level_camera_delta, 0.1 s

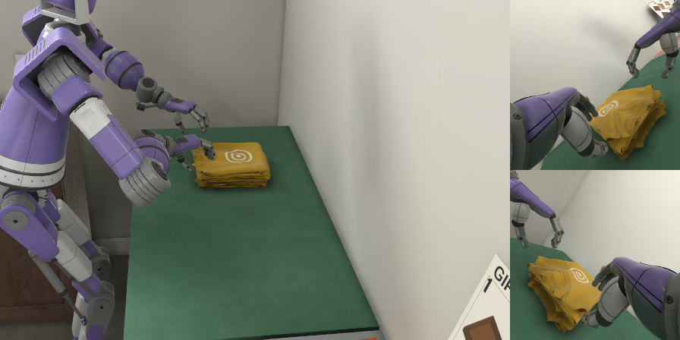R -139 877 1570, 40 87 30, 71 -50 49, 52, tips 15 13 125, 21 81 125, 4 80 125, -13 81 122. L -168 876 1773, 47 86 -17, -82 50 27, 51, tips 15 -14 124, 21 -80 126, 4 -79 125, -12 -80 122. Base. Camera 985, 2 50 87, 100 -4 0

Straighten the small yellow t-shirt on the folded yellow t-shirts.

R498487499496503505505t500496500i500503501m500504500r500503500 L497488502502496506505t500504500i500496500m500496500r500496500 B500500500
